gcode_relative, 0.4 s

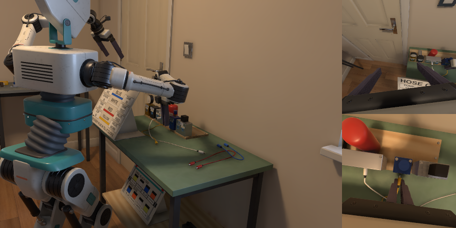R 493 -317 52, 10 -8 -99, -57 -82 1, 10. L 574 75 382, 58 -18 -80, -30 -95 0, 128. Base. Camera -953 -974 551, 88 38 -27, 41 -91 5

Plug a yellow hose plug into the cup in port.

T1 G91 G1 X7.4 Y-6.0 Z0.4 A0.5 B-0.2 C0.1 S0.0
